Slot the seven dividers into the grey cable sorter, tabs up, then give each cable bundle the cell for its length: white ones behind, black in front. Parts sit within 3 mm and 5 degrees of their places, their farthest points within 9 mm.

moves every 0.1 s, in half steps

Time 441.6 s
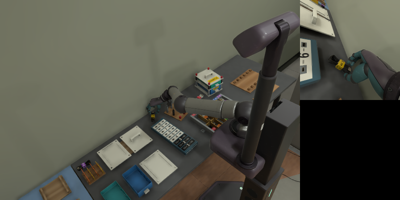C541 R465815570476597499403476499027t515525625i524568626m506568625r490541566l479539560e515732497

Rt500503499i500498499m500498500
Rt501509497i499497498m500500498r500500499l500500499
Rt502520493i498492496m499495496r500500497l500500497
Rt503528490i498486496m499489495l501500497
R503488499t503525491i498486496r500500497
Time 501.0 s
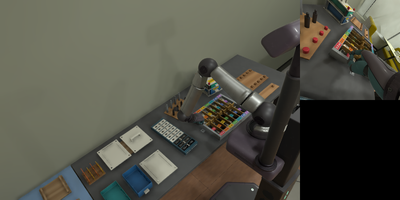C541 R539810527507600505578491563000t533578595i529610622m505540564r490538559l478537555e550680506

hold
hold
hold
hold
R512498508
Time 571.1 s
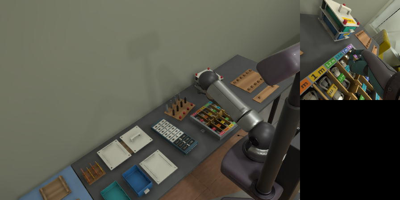C541 R579808566503600504556495583000t533578595i529610622m505540564r490538559l478537555e547687487

R496544509
R498536504
R496526503
R500520500
R503512499
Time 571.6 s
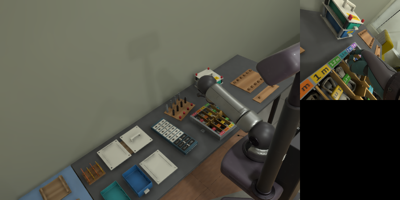C541 R578814567503600504555495583000t533578595i529611621m505540564r490538559l478537555e545694488

R506508496i500501499
R511506496
R515504496i500499500
R516504494i499498501
R516504494497500501500
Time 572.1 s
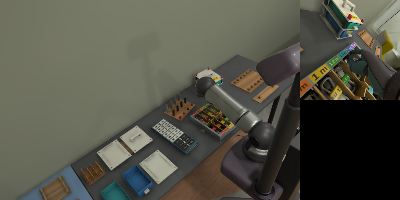C541 R579814567503600505554494584000t533578595i531611621m505540564r490538559l478537555e544696488

R514502494
Ri497498501
R512500495
R509498495i496498501
R507494495i496497501
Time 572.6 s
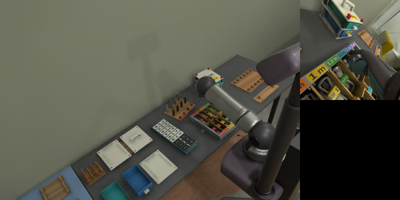C541 R580814567503600505554494584000t533578595i529611621m505540564r490538559l478537555e544695488

R506490496
R504482497
R503472499
R501462498i501501500
R501458498i502502500
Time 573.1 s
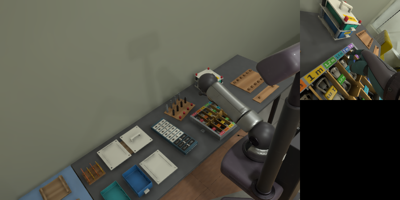C541 R581809567503600504555495584000t533578595i527609622m505540564r490538559l478537555e546691488

R501468498
R501480498
hold
hold
hold
hold
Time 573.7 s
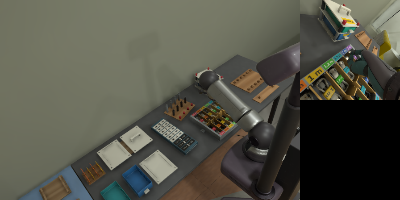C541 R580806566503600504555495584000t533578595i529610622m505540564r490538559l478537555e548687487

R510500507
R518500518e527504518
R534506535e550508531
R544512546e561518539
R541522540e554526535
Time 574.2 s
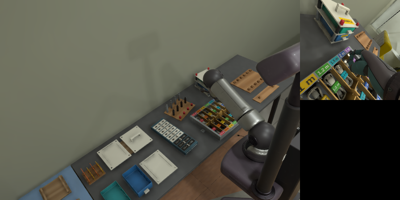C541 R585807572503600504555495584000t533578595i529610622m505540564r490538559l478537555e553688491

R527530527e532532525
R512532512e513534515
R504528506e502532510
R499524502e499526506
R500520500
